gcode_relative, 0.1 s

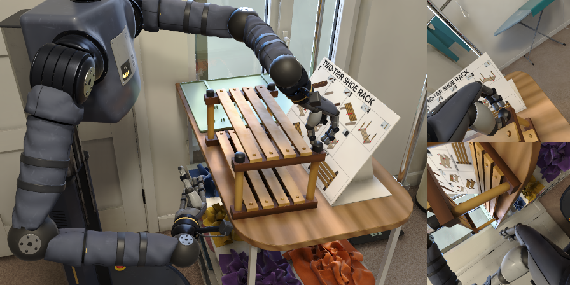R 290 -99 128, -30 77 56, 24 63 -74, 96, tips 15 -12 123, 21 106 124, 4 106 125, -13 107 122, -28 104 102. L 612 -28 218, 1 -1 -100, -90 -44 0, 17, tips 14 -31 124, 24 -63 125, 7 -63 125, -10 -41 66, -21 -39 59. Base. Camera 461 -967 806, -11 83 -55, 99 12 -1

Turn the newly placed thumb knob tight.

T2 G91 G1 X0.3 Y-0.1 Z-0.1 A-0.1 B-0.2 C11.5 S16.5
